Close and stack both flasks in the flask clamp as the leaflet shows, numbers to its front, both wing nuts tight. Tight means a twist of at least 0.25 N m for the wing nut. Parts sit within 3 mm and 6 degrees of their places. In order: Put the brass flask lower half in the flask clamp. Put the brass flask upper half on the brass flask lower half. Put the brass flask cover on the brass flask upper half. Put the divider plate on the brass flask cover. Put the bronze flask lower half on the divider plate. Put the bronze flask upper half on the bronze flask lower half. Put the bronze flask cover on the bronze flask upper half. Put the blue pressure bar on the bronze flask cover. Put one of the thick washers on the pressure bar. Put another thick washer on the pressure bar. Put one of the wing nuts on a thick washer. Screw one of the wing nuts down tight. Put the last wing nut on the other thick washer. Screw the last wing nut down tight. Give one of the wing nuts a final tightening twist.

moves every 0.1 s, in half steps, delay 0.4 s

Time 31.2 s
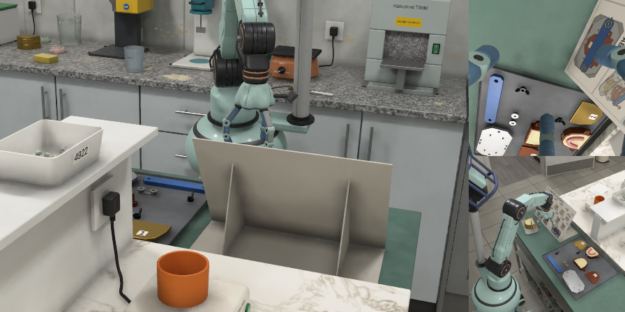C520 R510638644501600500444500417099t500443646i550529647m450529647e503542723

R400534481500556502500t500499500
R407534462502556502500
R414532445500558502500
R425532429500558502500
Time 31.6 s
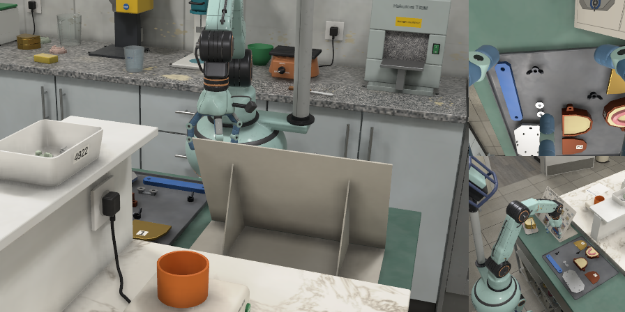C520 R487645645500600500416500447099t500443646i550529647m450529647e496543722

R437530417500556502500
R448532410500552502500
R452536409498552502500
R457552416498558502500
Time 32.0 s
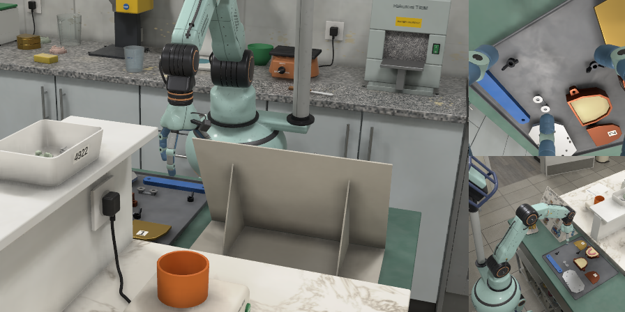C520 R468651634500600500401500488100t500442646i550529647m450529647e488554710

R467564430498558502500
R479564454498548502500
R492554476498532502500
R499530492498516500500
